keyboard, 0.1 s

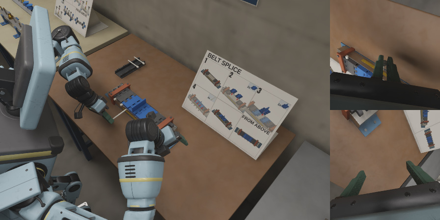R 22 749 448, 44 87 21, 83 -49 28, 100. L -247 841 654, 47 88 -11, -65 43 63, 9. Base. Camera 1789, 0 76 65, 100 0 0

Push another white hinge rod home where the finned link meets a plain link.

L> f1 x9
